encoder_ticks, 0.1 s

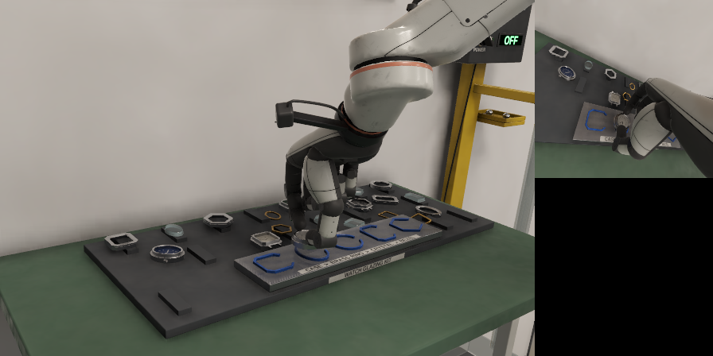R joints -61 27 106 -66 47 89, 447 486 53, 0 1 -100, 100 1 0, 17, tips 24 40 155, 25 91 157, 9 64 90, -15 61 80, -31 59 73. Torso joints 523. Base. Camera -233 758 370, 91 -28 -30, -28 -96 5
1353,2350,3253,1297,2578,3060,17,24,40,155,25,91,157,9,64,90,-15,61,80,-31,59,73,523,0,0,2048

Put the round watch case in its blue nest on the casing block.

1408,2307,3321,1277,2534,3066,2,26,57,148,28,75,150,10,64,90,-15,61,80,-30,59,73,522,0,0,2048
